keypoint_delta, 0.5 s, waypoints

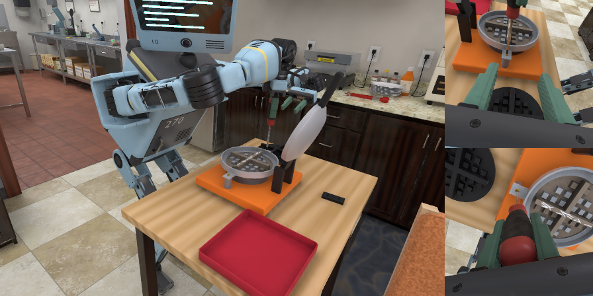R 189 283 915, -2 100 2, -1 2 -100, 29. L 289 307 1062, -62 39 -68, -73 1 68, 50. Base. Camera 520, 2 42 91, 100 -5 0

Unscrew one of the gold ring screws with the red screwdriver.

R496498499521502463487500540 L500500500 B500500500
